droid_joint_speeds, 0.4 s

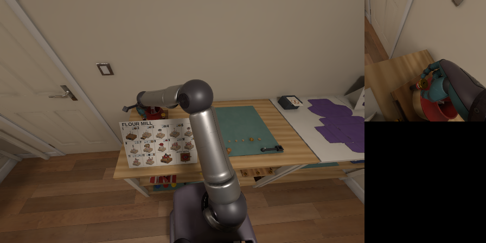R joints -21 45 20 77 -33 26 26, 603 371 160, -1 0 -100, 86 51 -1, 16, tips 6 26 125, 24 68 126, 6 45 69, -10 42 62, -22 41 56. Torso joints 726. Base. Camera 20 149 758, 65 -5 -76, -8 -100 0

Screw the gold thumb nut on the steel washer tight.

[0.00, 0.00, 0.00, 0.00, 0.00, 0.00, 0.00, 1.00, 0.017, 0.035, -0.003, -0.012, -0.036, -0.007, 0.000, 0.000, 0.000, 0.000, 0.000, 0.000, 0.000, 0.000, 0.000, 0.000, 0.000, 0.000, 0.000]
